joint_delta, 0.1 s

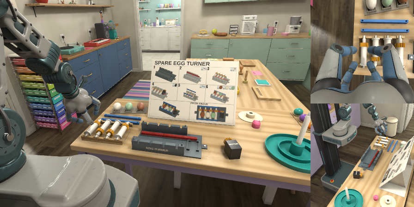R joints -99 88 13 132 0 8 143, 436 246 95, 45 10 -89, -57 -73 -37, 48, tips 0 -34 158, 34 0 158, 0 33 158, -34 0 157. Torso joints 581. Base. Camera -148 -249 493, 85 27 -44, 28 -96 -4

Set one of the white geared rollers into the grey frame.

R551449522431499642501501i500500500m500500500r501500500 B500500500
